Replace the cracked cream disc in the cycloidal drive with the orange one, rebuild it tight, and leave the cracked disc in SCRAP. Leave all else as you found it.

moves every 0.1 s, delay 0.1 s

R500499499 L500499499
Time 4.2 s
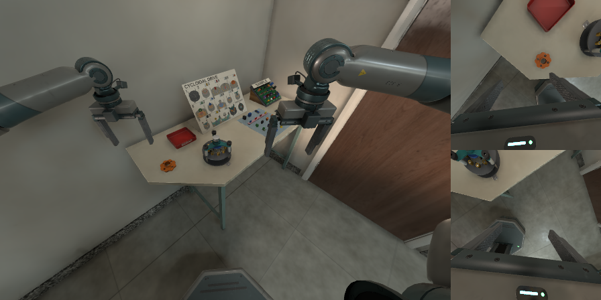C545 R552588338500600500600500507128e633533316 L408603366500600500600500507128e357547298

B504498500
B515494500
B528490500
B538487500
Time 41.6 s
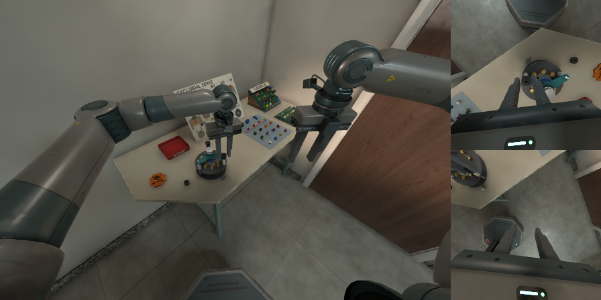C545 R560588331500600500600500507050e640534308 L499622366500600500406500467032e420557336

L499499499501569500500
L499499499501569500500
L499499499500555500500
L499499499500532499500
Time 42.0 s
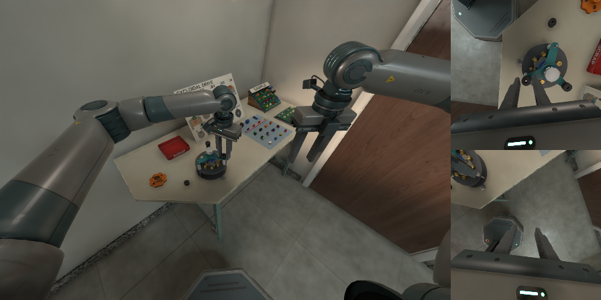C545 R560589331500600500600500507050e640534308 L499622366500600500419500558032e419557336

hold
hold
hold
L500499499500496500468e503496501
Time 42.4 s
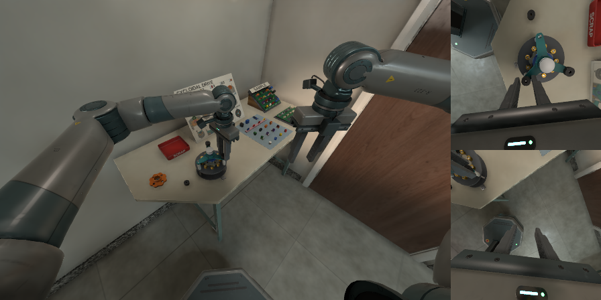C545 R560589331500600500600500507050e640534308 L499622366500600500438500578032e419557336

L500499499500476500500
L500498499500453500500
L500498499500437500500
L500498499500432500500
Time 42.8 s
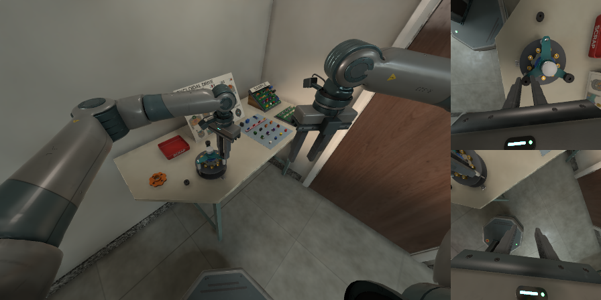C545 R560588331500600500600500507050e640534308 L499621366500600500420500561024e419555336

L500498499500431500500e501500500
L500498499500431500500
L500498499500431500500
L500498499500431500500
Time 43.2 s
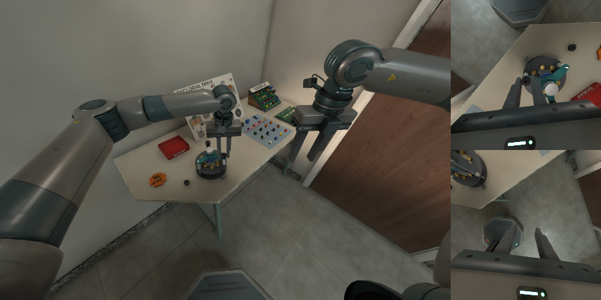C545 R560588331500600500600500507050e640534308 L499622366500600500402500481024e419556336

L500498499500431500500
L499498499500431500500e501502500
L499498499500430500500
L499498499500430500500
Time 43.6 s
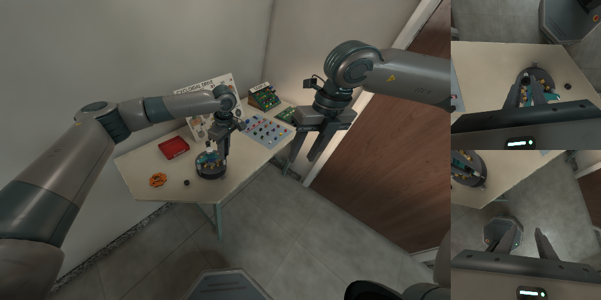C545 R560588331500600500600500507050e640534308 L499622366500600500449500414024e419558336

L499498499500430500500
L500498498500431500500e501501500
L500498498500431500500
L500498498500431500500
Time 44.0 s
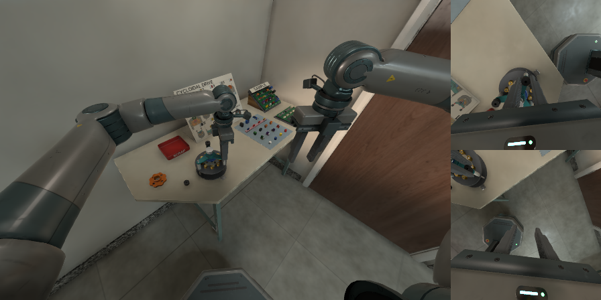C545 R560588331500600500600500507050e640534308 L499622366500600500532500405024e419559336

L500498498500431499500
L500498498500431499500
L500498498500431500500e502504500
L500498498500431500500
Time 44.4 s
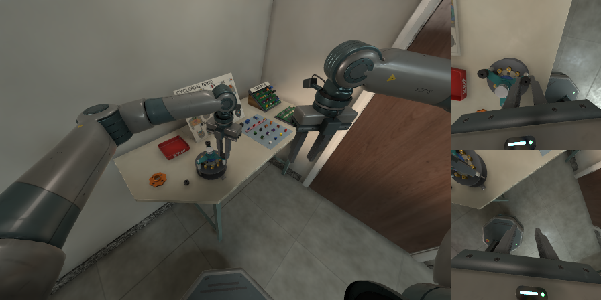C545 R560588331500600500600500507050e640534308 L499622366500600500592500462024e420560336

L500498498500431500500
L500498498500431500500e501502500
L500498498500431500500
L500498498500431500500
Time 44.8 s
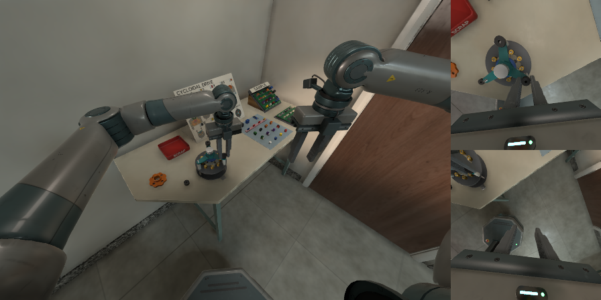C545 R560588331500600500600500507050e640534308 L499622366500600500590500545024e420561336

L500498498500434500500
L500498498500469500500
L500498498500515500510
L500498498500551500508e502495501
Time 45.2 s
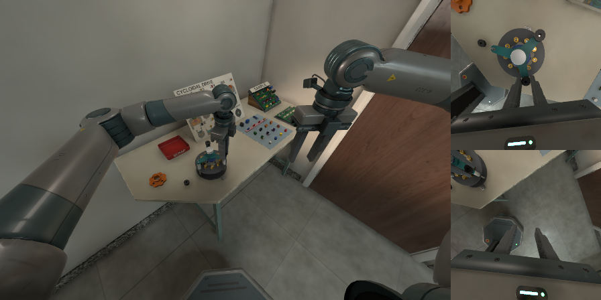C545 R560588331500600500600500507050e640534308 L499621366500600500536500593024e420562336

L499499499500566500500
L499499499500569500500
L498500499500569500500
L499499499500569500500e500496500
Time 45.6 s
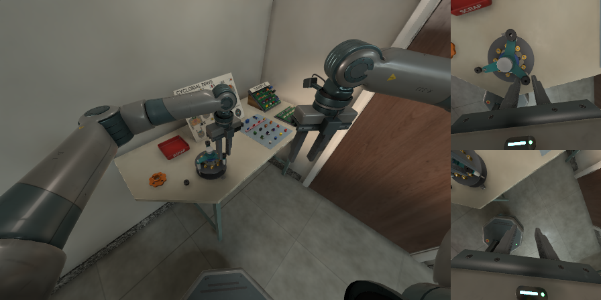C545 R560588331500600500600500507050e640534308 L499621366500600500582500557032e420560336

L499499499500569500500
L499499499500569500500
L499499499500569500500
L499499499500569500500e499495500
